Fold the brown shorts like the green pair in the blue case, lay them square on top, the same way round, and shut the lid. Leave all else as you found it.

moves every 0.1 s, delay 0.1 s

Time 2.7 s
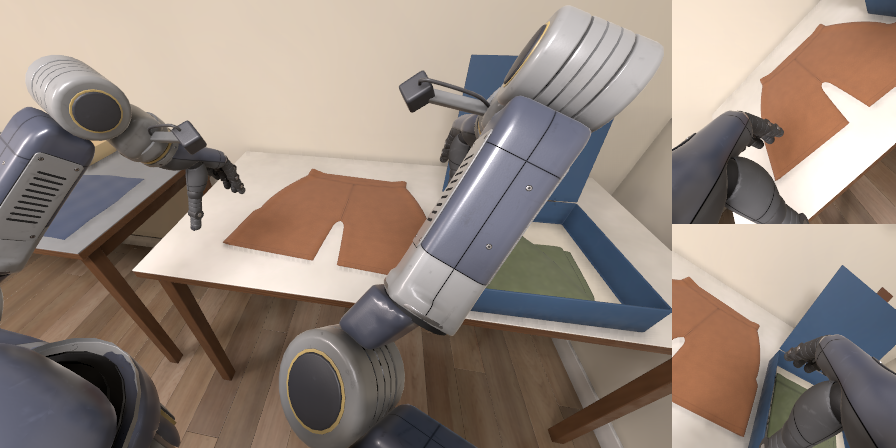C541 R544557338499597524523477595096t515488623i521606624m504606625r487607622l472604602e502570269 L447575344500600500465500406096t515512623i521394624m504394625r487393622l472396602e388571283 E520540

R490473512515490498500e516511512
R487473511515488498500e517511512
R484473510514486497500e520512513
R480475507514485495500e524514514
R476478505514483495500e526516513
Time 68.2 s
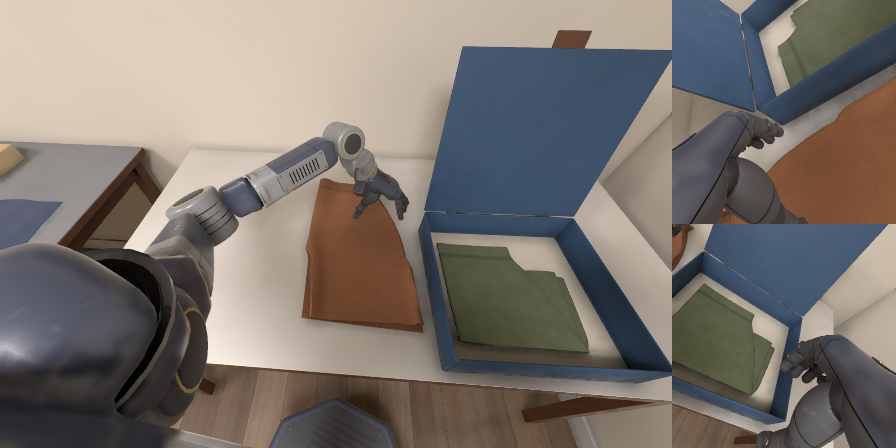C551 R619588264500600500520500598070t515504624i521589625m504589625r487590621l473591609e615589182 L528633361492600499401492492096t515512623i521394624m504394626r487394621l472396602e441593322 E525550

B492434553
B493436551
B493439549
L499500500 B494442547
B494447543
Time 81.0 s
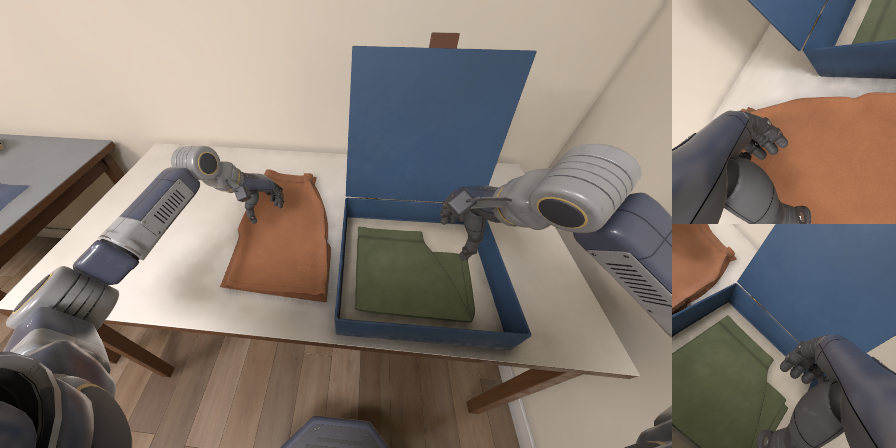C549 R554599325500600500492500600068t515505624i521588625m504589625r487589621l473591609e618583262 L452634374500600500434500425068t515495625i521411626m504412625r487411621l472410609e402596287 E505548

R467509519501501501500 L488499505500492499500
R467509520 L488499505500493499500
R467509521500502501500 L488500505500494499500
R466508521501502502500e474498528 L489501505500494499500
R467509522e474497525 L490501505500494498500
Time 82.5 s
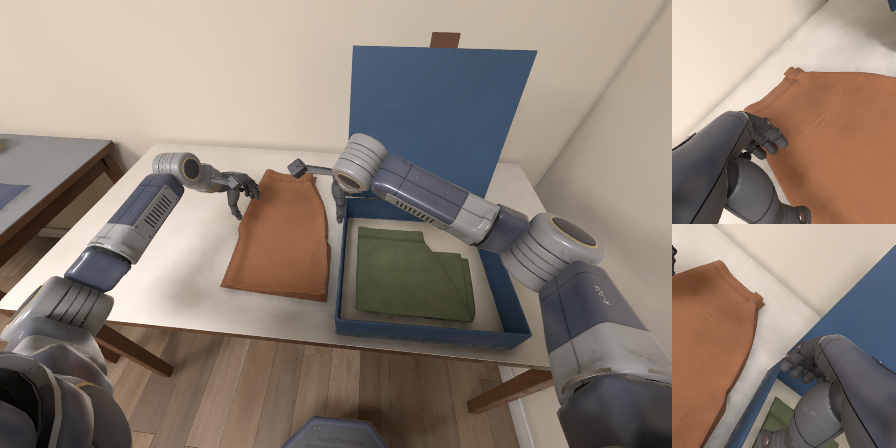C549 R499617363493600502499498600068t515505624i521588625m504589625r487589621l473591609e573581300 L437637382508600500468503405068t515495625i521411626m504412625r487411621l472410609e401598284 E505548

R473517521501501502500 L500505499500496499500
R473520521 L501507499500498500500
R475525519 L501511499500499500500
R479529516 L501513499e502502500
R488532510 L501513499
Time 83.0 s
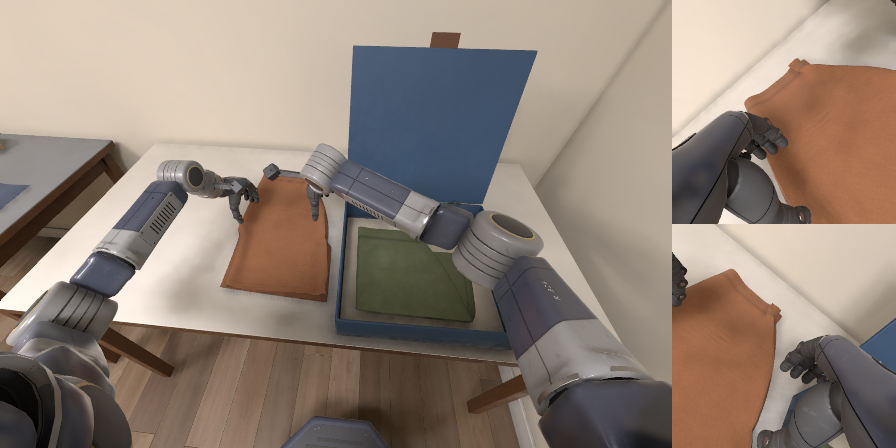C549 R486628373492600502500498600068t515505624i521588625m504589625r487589621l473591609e559582302 L437642382509600500472503404068t515495625i521411626m504412625r487411621l472410609e402600283 E505548

R496533503 L501513499
R501534499 L502513498
R502532499e495511496 L502512498
R501527498 L501509499
R501519498 L500506499
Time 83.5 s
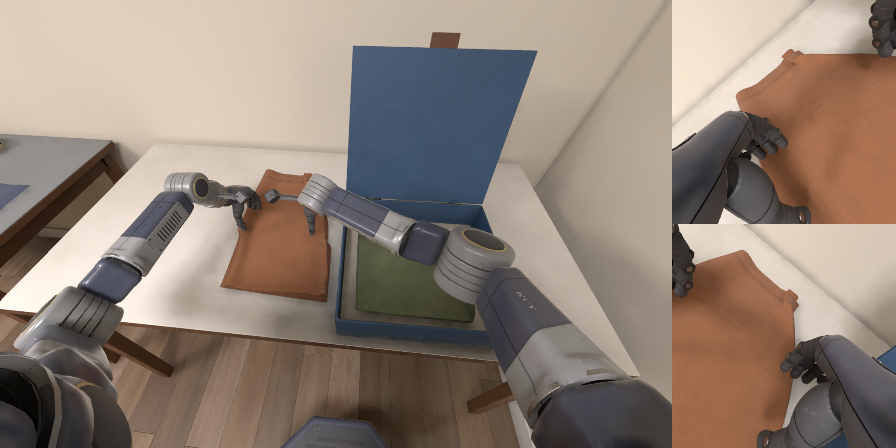C549 R484646376492600503500497600068t515505624i521588625m504589625r487589621l473591609e552589300 L437649382509600500472503404068t515495625i521411626m504412625r487411621l472410609e403602282 E505548

R501510499 L500503499
hold
hold
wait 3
R502498498 L502498498
hold
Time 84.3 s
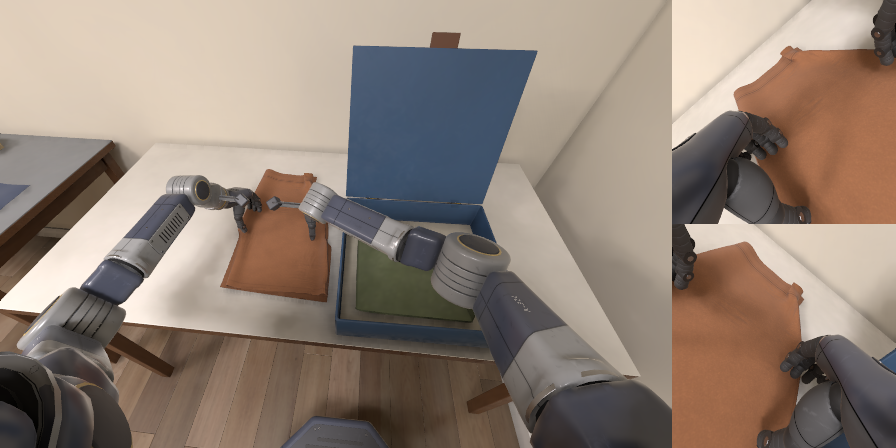C549 R484650376492600503500497600068t515505624i521588625m504589625r487589621l473591609e551591299 L437651382509600500472503404068t515495625i521411626m504412625r487411621l472410609e404603282 E505548

R502499499
hold
hold
R500502498 L501501499
R501505499 L501504499
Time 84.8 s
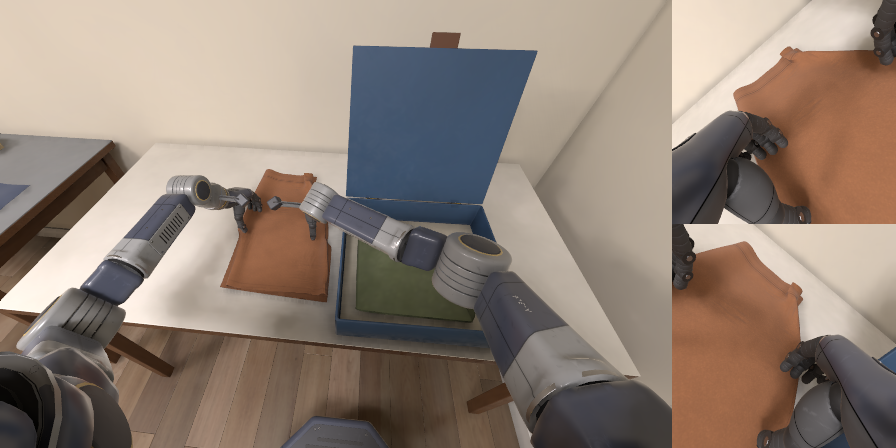C549 R484650376492600503500497600068t515505624i521588625m504589625r487589621l473591609e552591299 L437650382509600500472503404068t515495625i521411626m504412625r487411621l472410609e404603282 E505548

R501508499499500500500 L501508499
R501510499 L501510499499500501500
R501512499 L501511499
R501512498499500500500 L501511499499500500500
R501509498 L502509499r500503500l500502500
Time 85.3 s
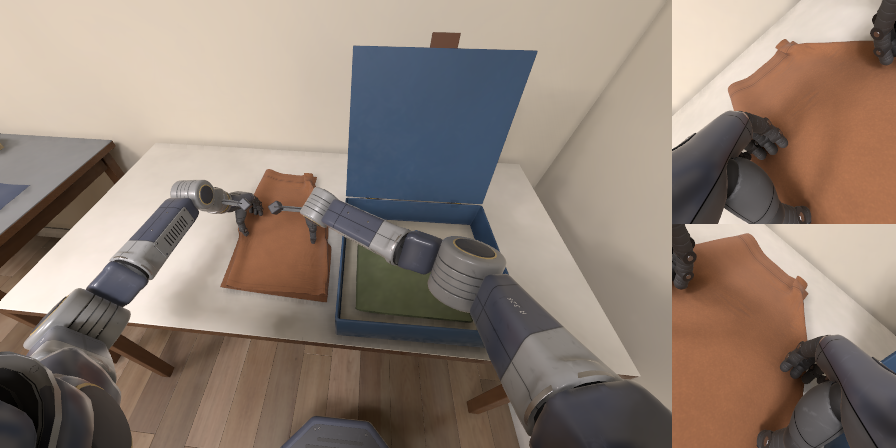C549 R484655376492600502500498600068t515505624i521588625m504589625r487589621l473591609e550593299 L437655382508600499472502404068t515495625i521411626m504412625r487411621l472410609e405604282 E505548

R501506499 L501506499t500495500i500502500m500502500r500506500l500505500
Lt501491500i500504500m500503500
Rm500500501 Lt501488500i500505500m500503500
L501502499t500492500i500504500m500504500r500503500l500502500
Li500503500r500504500l500504500
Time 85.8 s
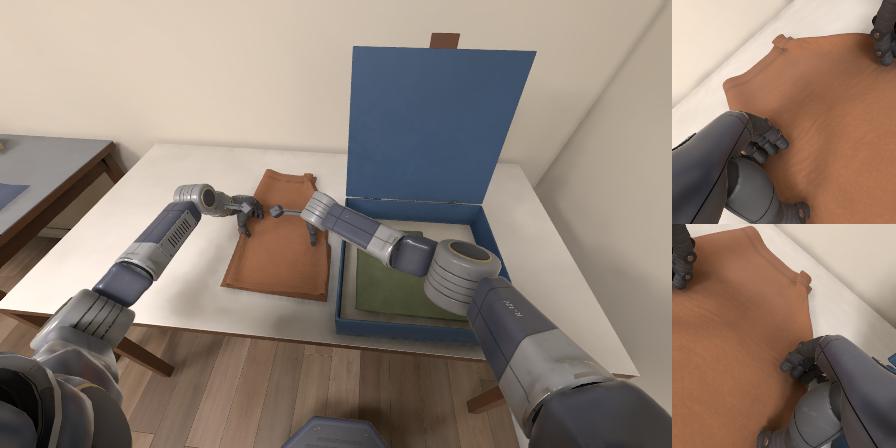C549 R484658376492600501500499600068t515505624i521588625m504588625r487588621l473591609e548593299 L437658383509600499472502404060t515489625i521415626m504413625r487416621l473415609e406605283 E505548

Lt500498500i500502500m500504501r500505500l500504500
Rt500504500i500496500m500496500r500496500l500496501 Lt500495499i500504499m500505500r500504500l500503500
Rt500505500i500495500m500495500r500495500l500495501 Lt501481497i500510499m500508499r500503500l500502500
Ri500495500r500495500l500496500 L501501499499500500500t502466492i500518498m500513498r500503500l500503500
Rt500505500i500495500m500495500r500495500l499501499 Lt503460487i500522496m500516498r500505500l500505500
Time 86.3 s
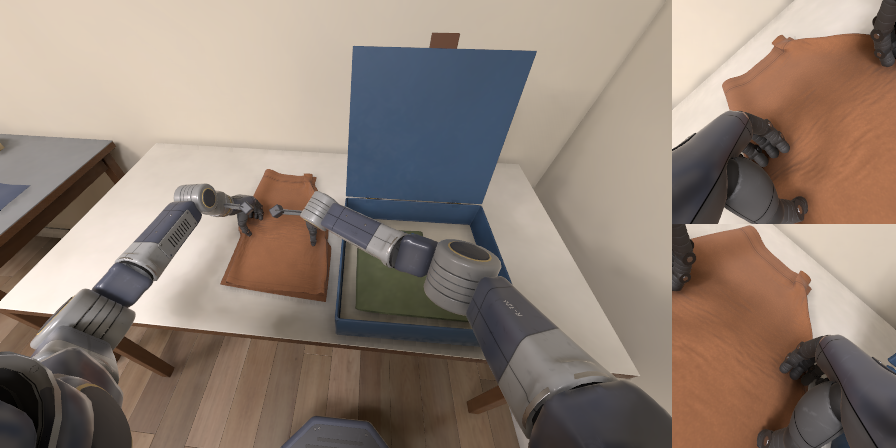C549 R484658376492600501500499600063t515507624i521585625m504585625r487585621l473584611e548593299 L437658383509600499472502404041t516478623i521424625m504419625r488422621l473420609e406605283 E505548

Rt500505500i500495500m500495500r500495500l499503498 Lt503470488i500520495m500516498r500508500l500508500
Rt500505500i500495500r500495500l499503498 Lt502483492i499515495m500514497r500511500l500511500
Rt500505500i500495500m500495500r500495500l499503498 L500500498t501488495i499515496m500511498r500510500l500510500
Rt500505500i500495500r500495500l499504498 Lt502487494i499516495m500508499r500509500l500508500
Rt500505500i500495500m500496501r500495500l499508498 Lt502485493i500517494m501507499r500507500l500506500
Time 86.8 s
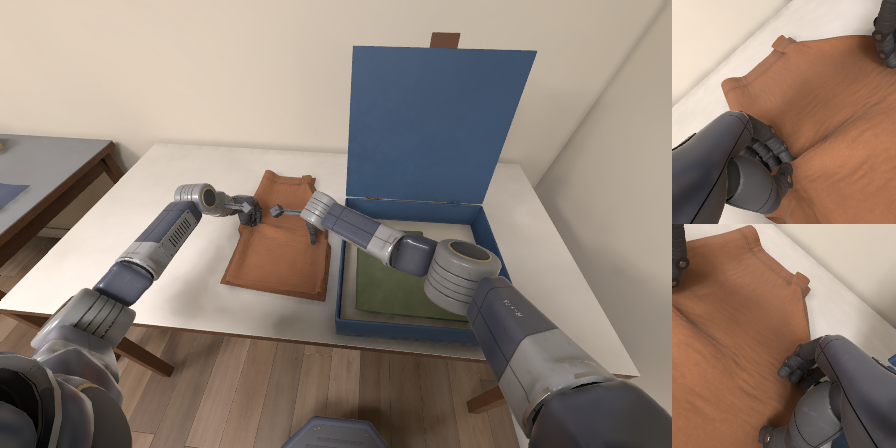C549 R484658376492600501500499600055t515510624i521579625m504581625r487579621l473582611e549593298 L438658382509600498472501404000t517450616i520438623m504439622r488433622l472432609e406605283 E505548

Rt500505500i500495500m500496501r500495500 Lt502483491i500519493m501507498r500507500l500505500
Rt500505500i500495500m500496500r500495500 Li499520493m500508498l500504500
Rt500505500i500495500m500495500r500495500 Lt502483490i498521492r500504500l500503500
Rt500505500i500495500m500495500r500495500 Lt502482490i499521492m500508498r500504499l500503500
Rt500505500i500495500m500495500r500495500 Lt503481489i500522491m501508497
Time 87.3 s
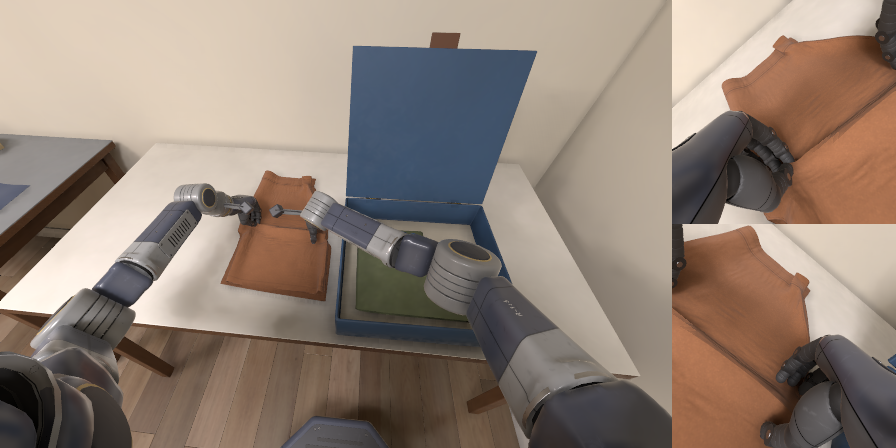C549 R484658376492600501500499600045t515513624i521571625m504576625r487571622l472590609e548593298 L437658382509600499472501404000t517450617i520438625m504442623r487441622l472440609e406605283 E505548

Rt500505500i500495500m500495500r500495500 Lt503480489i500523491m501509497r500503500l500502500
Rt500505500i500494500m500495500r500495500 Lr500503500l500502500
Rt500505500i500494500m500495500r500495500 Lt503479488m500509496
Rt500506500i500494500m500495500r500495500 Lt502478487i497523490m500510496r500503499l500502500
Rt500506500i500494500m500495500r500495500 Li496522491
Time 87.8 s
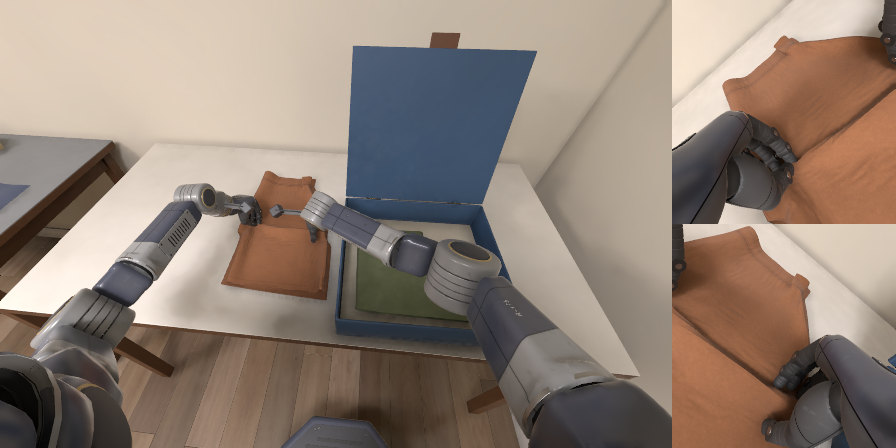C549 R484658376492600501500499600035t515517625i521563626m504571625r487564622l472590609e548593298 L437658382509600499472501404000t517450618i524440625m504444624r487445622l472444609e406605283 E505548

Rt500506499i500493499m499495500r500495500 Lt503478487r500503500l501502500
Rt500507499i500493499m499495500r500495500 Lm501511496
Rt500507500i500493500m500495500r500494500 Lt504477486i493519491m501511495r500503500l500502500
Ri500495500m500495500r500494500
Rt500506500i500493499m500495500r500494500 Li493520491m502511495
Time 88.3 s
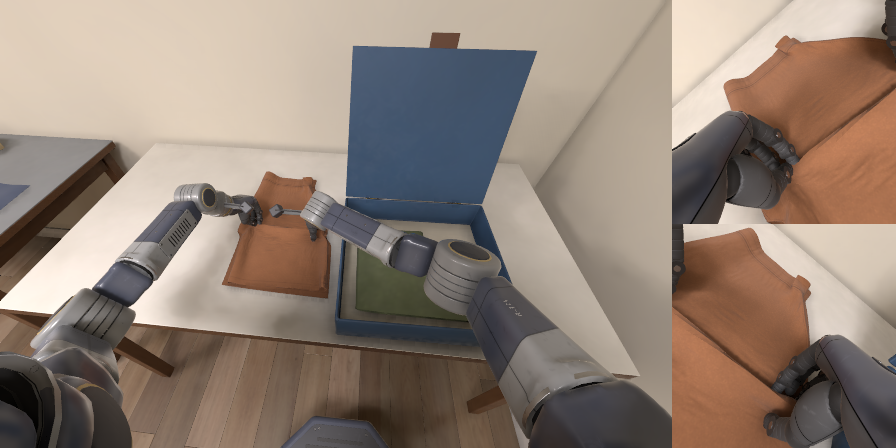C549 R484658376492600501500499600022t515523624i521555626m504564625r487557622l472590609e548593299 L438658382509600499472501404000t516449619i526444625m503444625r487447622l473446609e406605283 E505548

R502502498t500508499i500493498m500495500r500494499
Rt500508499m500495500r500494499
Rt500503499m500495500 Lt504476486m500512495l500501500
Rm500495500 Li495521490
Rm500494500 Lt504476485r500501500
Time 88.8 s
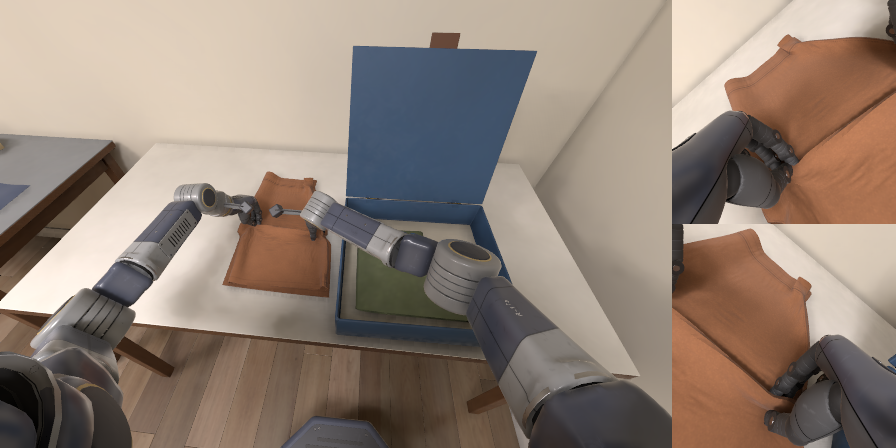C549 R483657376491600501500499600014t515525625i521549625m504558626r487548622l472590609e548593299 L438658382509600499472501404000t516449619i524444625m503445625r487449622l472448609e406605283 E505548

Rm500494499 Lt505475484i496523489m502513494r500502500l500501500
Rt500505499i499499500m500499499
Rt501521494i499491496m500496497
Rt503536487i498483492m500493496l500499500
Rt504542480i497478488m501490495l501498501
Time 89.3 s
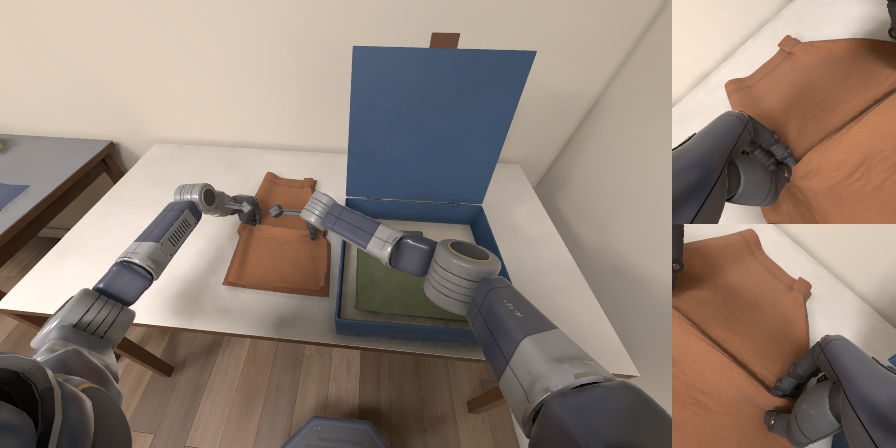C549 R483658376492600501500499600010t516527624i521549625m504554624r487548621l472590609e548593299 L438658382509600499472501404000t514449619i523443626m503445625r487450622l472449609e406605283 E505548

Rt504539481
Ri497477488l500498501
Rm500491496
Rt503538481i497476487m499490496l500499500
Rt503539481l501501500
